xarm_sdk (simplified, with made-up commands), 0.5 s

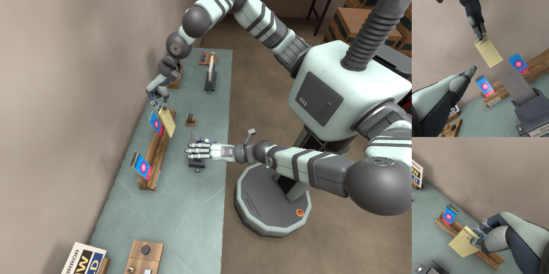R 589 -189 295, -3 31 -95, 84 -50 -19, 1, tips 13 32 104, 20 46 105, 5 46 105, -8 35 48. L 493 -41 158, 34 -43 -83, -83 28 -49, 25, tips 47 -87 62, 22 -120 81, 3 -129 86, -15 -122 82. Base. Camera 648 300 758, -24 -55 -80, -92 40 0
right.set_servo_cartesian([589.4, -189.4, 294.9, -168.7, -14.5, 56.4])
right.set_gripper_position(13)
right.move_thumb(13.0, 32.4, 104.3)
right.move_index(20.0, 46.0, 105.0)
right.move_middle(4.8, 46.5, 105.4)
right.move_ring(-8.4, 35.3, 48.1)
left.set_servo_cartesian([492.7, -40.5, 157.9, -149.7, -15.3, -117.3])
left.set_gripper_position(260)
left.move_thumb(46.7, -87.4, 62.5)
left.move_index(22.3, -120.5, 81.3)
left.move_middle(3.1, -128.8, 85.9)
left.move_ring(-15.0, -121.6, 82.0)
base.move(0.0, 0.0, 0.0)

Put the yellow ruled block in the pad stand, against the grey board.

right.set_servo_cartesian([509.5, -145.5, 265.4, -172.8, -14.7, 57.8])
right.set_gripper_position(0)
right.move_thumb(13.8, 40.8, 101.8)
right.move_index(19.5, 42.2, 103.5)
right.move_middle(5.2, 42.6, 103.3)
right.move_ring(-8.4, 35.4, 48.0)
left.set_servo_cartesian([492.2, -40.2, 158.0, -149.7, -15.3, -117.3])
left.move_thumb(46.6, -87.7, 62.5)
left.move_middle(3.2, -128.1, 86.6)
left.move_ring(-15.3, -122.1, 81.4)
base.move(-0.1, 0.1, 0.0)
